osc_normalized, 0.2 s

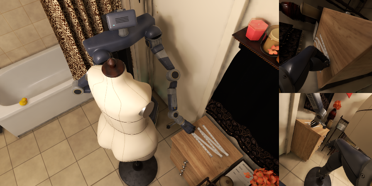R 280 -99 663, 30 27 -92, 92 17 35, 96, tips 15 -12 123, 21 106 124, 4 106 125, -13 107 122, -28 104 102. L 649 183 593, 5 53 -84, -100 1 -6, 0, tips 15 -42 125, 21 -58 127, 4 -48 126, -12 -47 122, -28 -49 109. Camera 1102 -469 2209, -51 26 -82, 53 85 -7

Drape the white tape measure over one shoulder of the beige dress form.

[0.000, 0.000, 0.000, 0.000, 0.000, 0.000, -1.00, 0.000, 0.000, 0.000, 0.000, 0.000, 0.000, 0.000, 0.000, 0.000, 0.000, 0.000, 0.000, 0.000, 0.000, 0.000, 0.013, 0.006, 0.095, 0.000, 0.000, 0.000, 1.00, 0.001, 0.001, -0.009, -0.002, 0.007, -0.007, 0.000, 0.000, 0.000, 0.000, 0.000, 0.000, 0.000, 0.000, 0.000]
